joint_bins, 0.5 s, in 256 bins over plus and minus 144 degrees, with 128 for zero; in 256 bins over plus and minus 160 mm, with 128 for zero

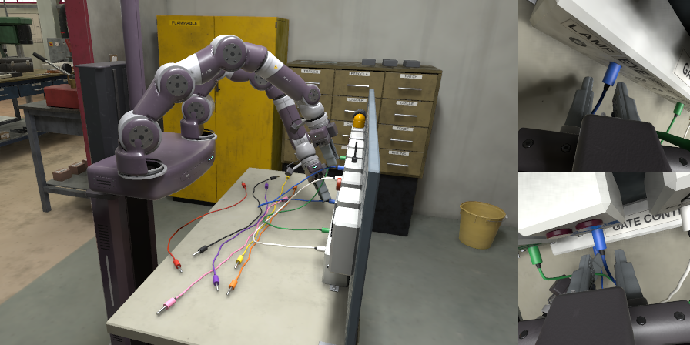R joints -36 37 13 73 -13 32 51, 549 130 220, 41 15 -90, -6 -98 -19, 27. L joints 15 23 65 66 93 30 -80, 533 201 53, 51 -38 -77, 21 -82 54, 27. Torso joints 717. Base. Camera 615 -1034 591, -24 91 -35, 96 27 2

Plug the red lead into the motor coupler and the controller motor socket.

123 117 134 139 117 127 147 74 125 121 130 135 133 119 133 72 128 128 128 128
